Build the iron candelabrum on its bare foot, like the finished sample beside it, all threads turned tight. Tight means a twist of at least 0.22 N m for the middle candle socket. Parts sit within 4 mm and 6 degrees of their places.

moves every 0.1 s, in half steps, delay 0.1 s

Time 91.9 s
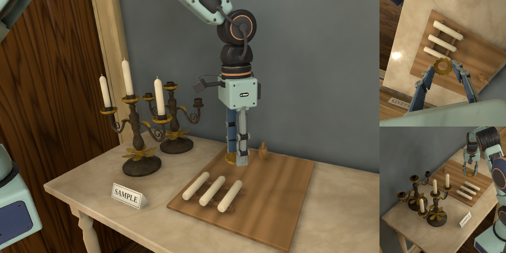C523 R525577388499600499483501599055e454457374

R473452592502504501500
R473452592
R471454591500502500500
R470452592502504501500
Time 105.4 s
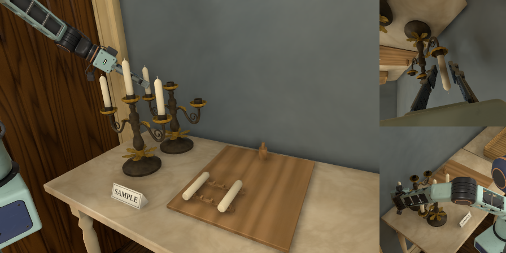C523 R454550485575561525469500595037e379460397

R454462480495494512500
R465464473489490522500
R487472466487488531500
R506480458486486533500
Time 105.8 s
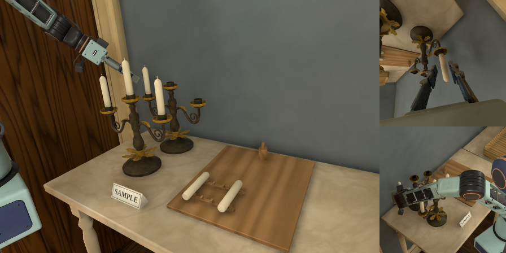C523 R446543481569568526465500594037e383452388

R533490452486486533500
R556498442483486533500
R575508438484488531500
R585514436484488528500
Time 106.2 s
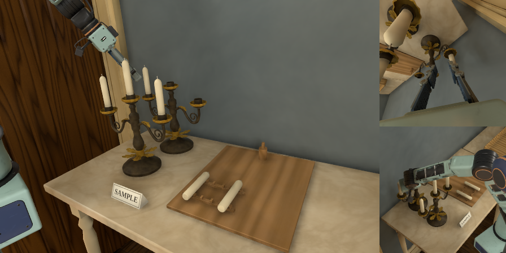C523 R452540470548584524455501589037e399442377

R588518435484486528500
R584518434483486527500
R580520429480486527500
R577522423478486529500
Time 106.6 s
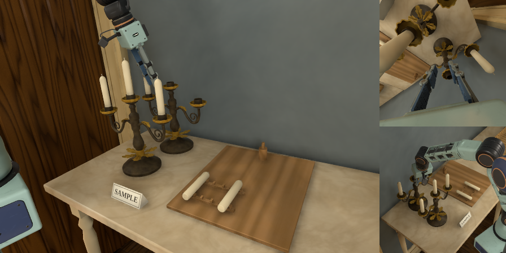C523 R470544456526595517446500584037e414441374

R571520418478486529500
R563520415480486527500
R554520410478486526500
R551522405475484526500
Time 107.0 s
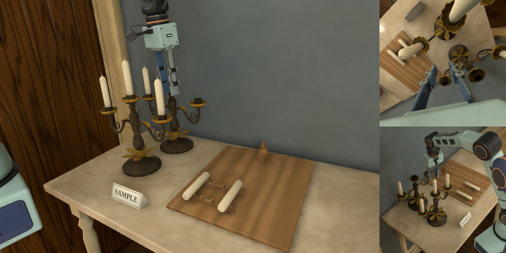C523 R485548439504600503438500578037e428444376

R543522405475484526500
R536524407475486524500
R530530418474486522500
R526540425472486524500
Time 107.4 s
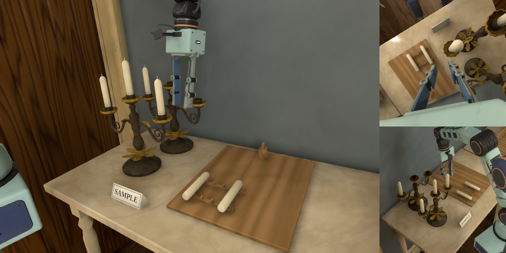C523 R494553418485598485429500571037e441451379

R524554434472486524500
R519562443472486521500
R516572453472484521500e548582548
R511584462471484520500
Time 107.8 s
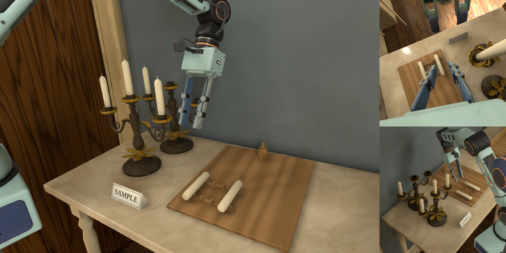C523 R499562405472590467423500564037e453463386

R507594472472486518500
R505596481473486517500
R503578490483490512500
R501560496491494505500
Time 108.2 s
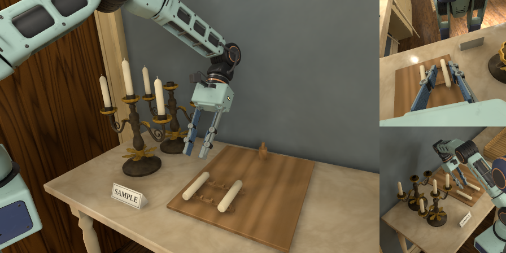C523 R502583397463574444416500554037e463486396

R500530497497498500500
hold
hold
hold
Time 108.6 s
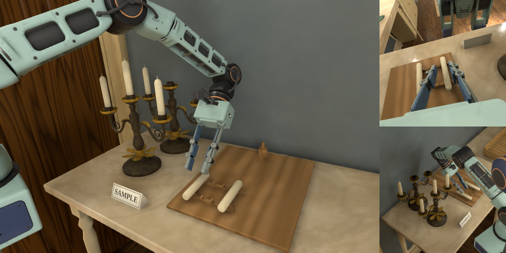C523 R502591396463570439415500552037e465494399

R500516503
R502530504
R500538503
R502536501
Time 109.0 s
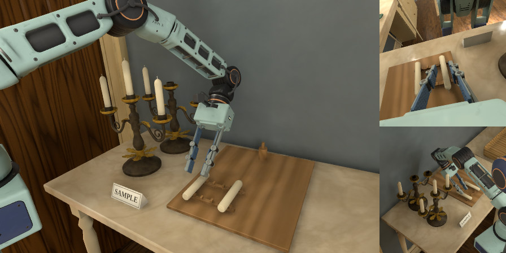C523 R502594397463570439415500552037e466496399

R500534500
R500528500500500500476
R500518500
R500510500
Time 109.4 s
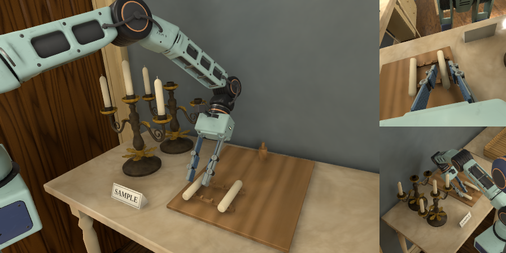C523 R502601397463570439415500552036e467502400

hold
hold
hold
R500502500500500500492
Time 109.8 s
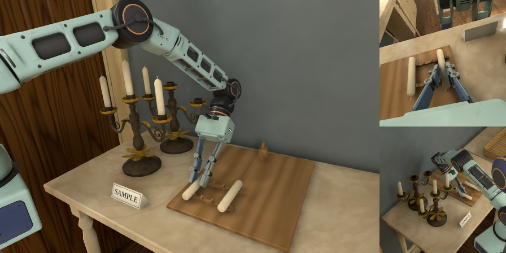C523 R502602397463570439415500552020e467503400

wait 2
R500476500
R500450500503500500500
R499434504512504492500
R501430511523510485500
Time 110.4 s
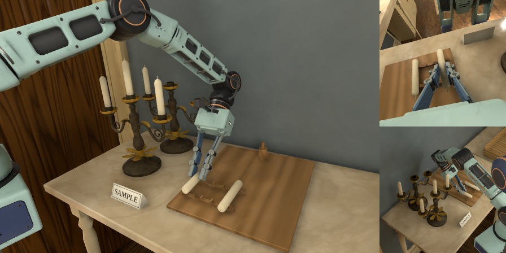C523 R502595397463572441415500553019e467498399

R503430521528512482500
R506430534529512480500
R506432546528510479500
R505432559528512479500
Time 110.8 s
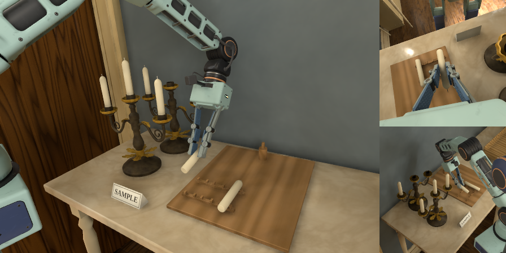C523 R503580403471587460420500560019e460476392

R506434570528512479500
R509434580528512479500
R506440580526510478500
R504444579526510475500
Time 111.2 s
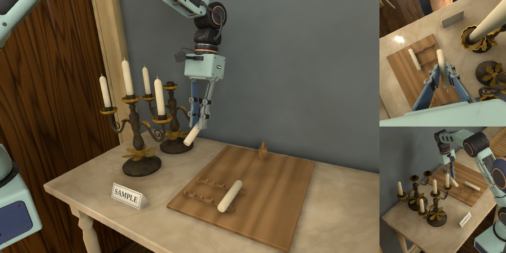C523 R504566418484597482425500566019e452462386

R497448573526512475500
R494446570526512475500
R485446568526512475500
R479446569526510475500
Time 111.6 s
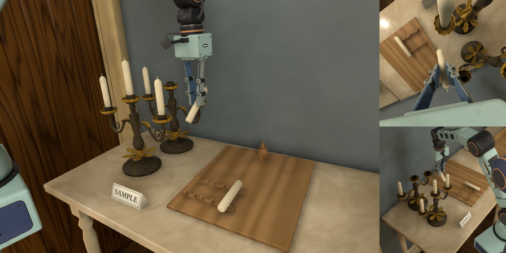C523 R503554434502600501431501572019e441453381

R473446563525510474500
R467446561523512472500
R458446559523512472500
R451446558523510472500
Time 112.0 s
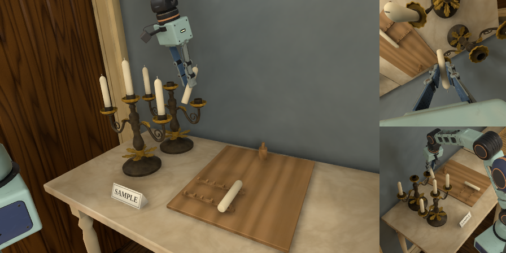C523 R497543448523596518438500578019e428444375

R443442562520510473500
R439442564519510474500
R444454558517510473500
R453468547517512473500
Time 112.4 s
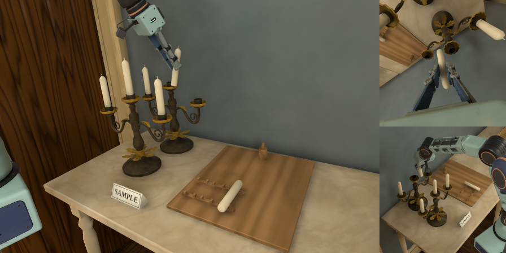C523 R485530462544585530444500583019e414440370

R469486534516510474500
R482502519515508479500
R492506509510504488500
hold
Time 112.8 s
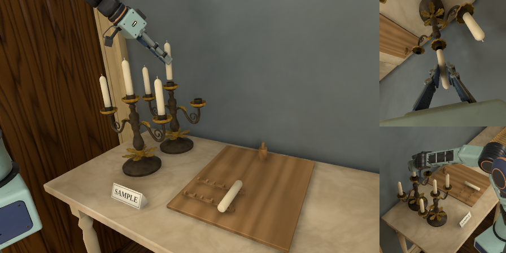C523 R479528468559573534449501586019e404440371

hold
hold
R498500499
R498506499
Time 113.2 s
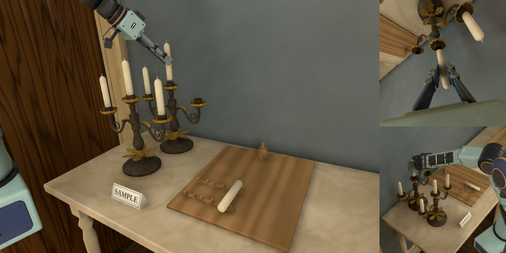C523 R479528468561571535450500586019e403440372

R500510500
R500512500
R500512497
R500512497
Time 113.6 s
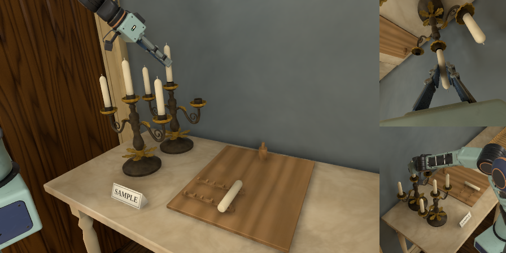C523 R479530468561571535450500586019e403440373

R500510500
R502510501e488504511
R500512500e488504511
R500514500e495504509
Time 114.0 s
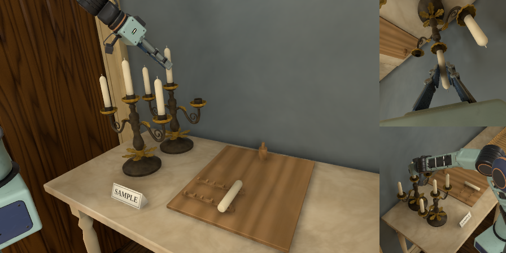C523 R479533468561571535450500586019e401441374

R500514500e499504507
R500512500
R500512500
R501514498
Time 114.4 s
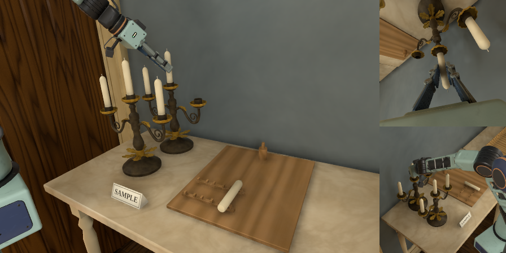C523 R479535468561571535450500586019e400442376

R501514498500500500517
R500508500
hold
hold
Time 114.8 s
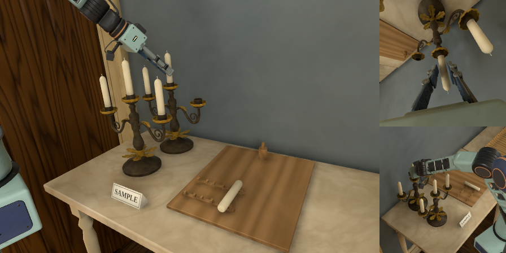C523 R479537468561571535450500586036e400442377

hold
hold
R486484491
R473468483499500502500
R472466477494496508500
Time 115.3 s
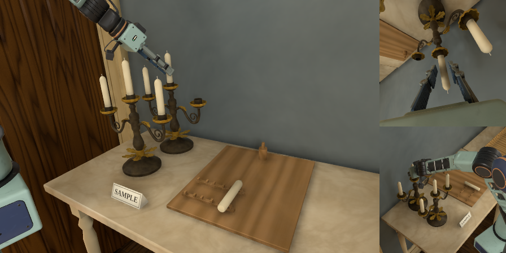C523 R478536467561571535450500586037e400441375

R481478476487492518500
R497496469484490526500
R510510456481490529500
R524526440480488530500
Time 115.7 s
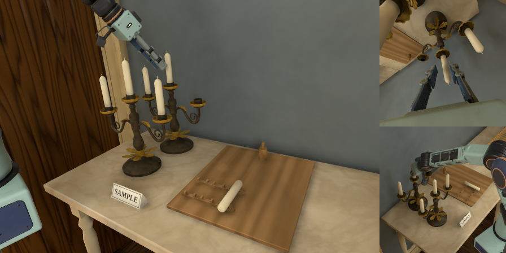C523 R474531461550580532446501584037e406438367

R536540429480488530500
R545550421481488526500
R550554422481490523500
R551558420481490523500
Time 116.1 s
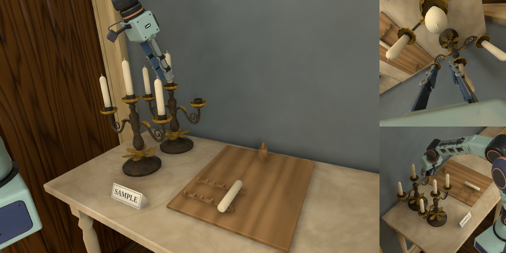C523 R480539447530593523439500579037e414438365

R553558421478488523500
R552556426477488525500
R550556427475488526500
R550556427474488525500
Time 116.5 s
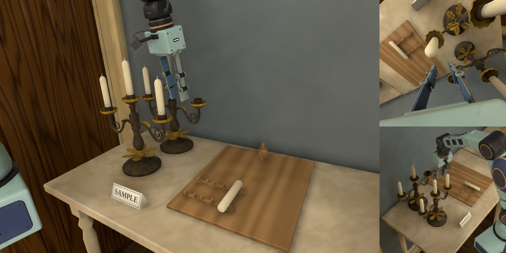C523 R491551430510599509432500574037e426442371

R550554424474488522500
R550556424472488524500
R551556423472488524500
R552558426476490519500e568564534
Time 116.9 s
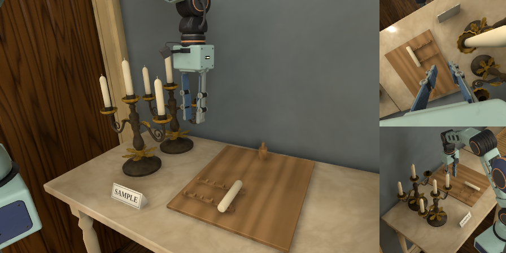C523 R502563413491599490426500567037e443453380

R551558423480490515500e563564527
R553560424480490515500
R552560426476490516500
R546560432472488518500
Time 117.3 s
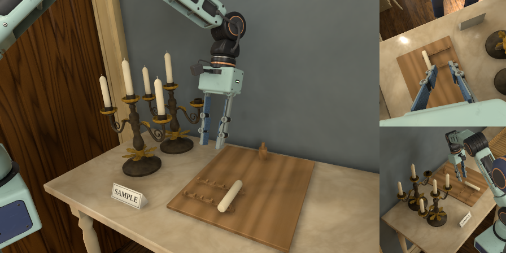C523 R514576397478594473421499561037e458468386

R537556443472488518500
R525546461474490515500
R516536474477490512500
R506520490486494507500
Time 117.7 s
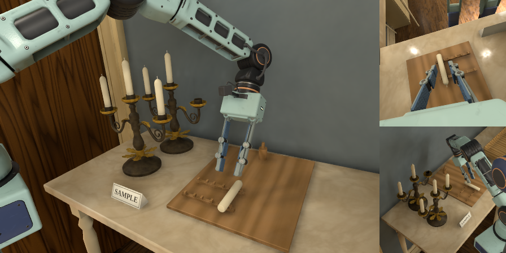C523 R522588384469582453416499555037e471489390

hold
hold
hold
R502516501
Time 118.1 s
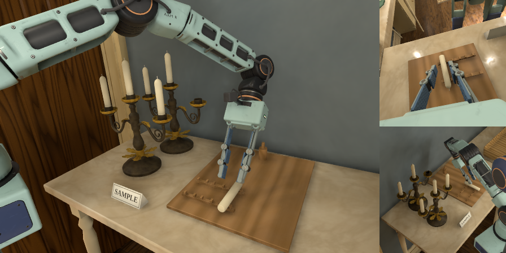C523 R523590383467578447415500553037e473495391

R502530501
R502538501
R500536503
R499534502
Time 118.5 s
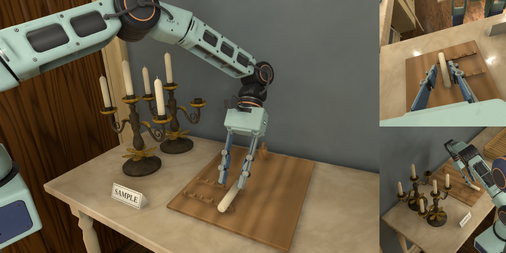C523 R523596383467578447415500553037e474499392

R500530500501500498476
R500518500
R500508500
hold
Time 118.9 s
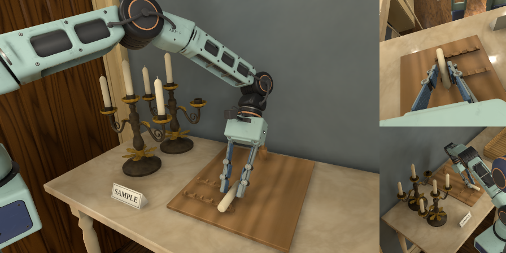C523 R523602383468579448415500553026e475502392

hold
R500478500
R502456501500498500492
R500454503508496496500
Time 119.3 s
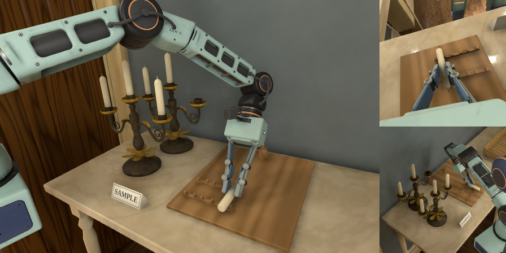C523 R523600383468579448415500553020e474501392

R499464504516492493500
R497466510523488488500
R496464517528484485500
R494462526531484484500
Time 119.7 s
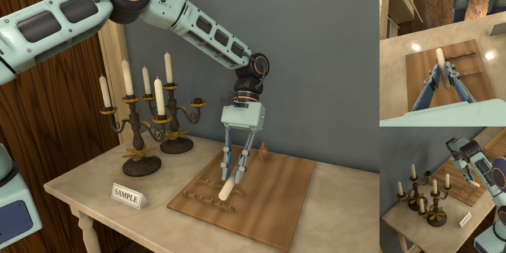C523 R523592385475586455412499547019e470486390

R492456535531484484500
R490454544532484487500
R488450552533484489500
R486444561532484490500
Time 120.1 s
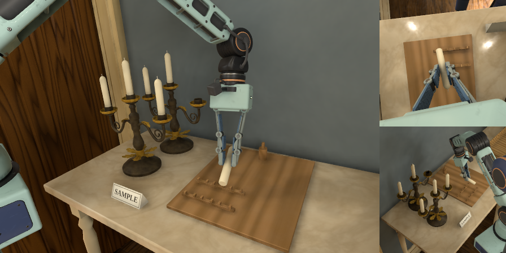C523 R521583392490596474407500536019e460467382

R483442567530484492500
R482442571532484493500
R482442571532486493500
R483446567534486494500
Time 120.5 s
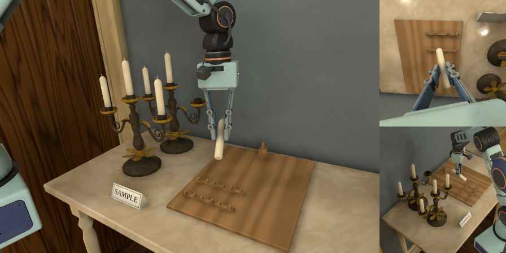C523 R517571406500600497403500524019e452454374

R484454560532484496500
R485456555532484496500
R484456557533484498500
R480450567533484498500e489486475
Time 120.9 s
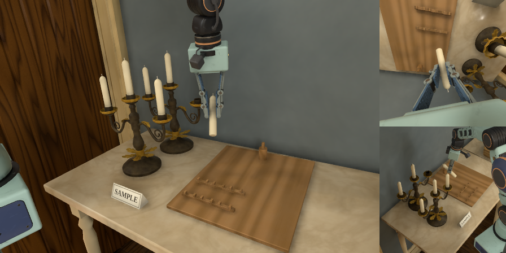C523 R514560420503598522401500512019e447447365

R480442577534484497500
R478444576534484500500
R482450568536484501500
R485462558534484503500
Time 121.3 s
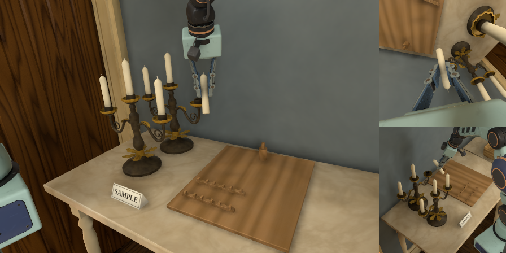C523 R509548436500589545400500500019e445445360

R486472551534484503500
R488480539535484505500
R491488529535484505500
R493498520530484504500
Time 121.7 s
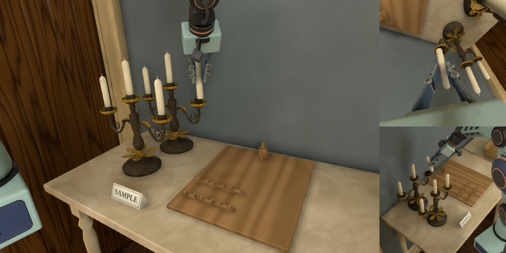C523 R507541446493577563401500489019e450446355

R496506515525488505500
R498506506514492502500
R500502500
R498500499500500500500
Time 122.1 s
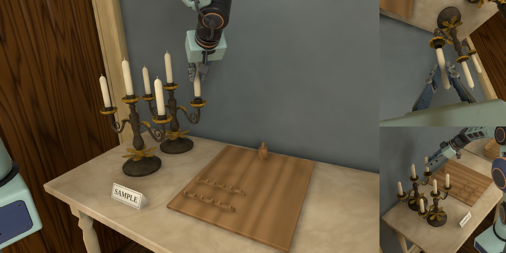C523 R506541450483561577402500479019e458451352

hold
hold
R500504500
R500510500502500501500
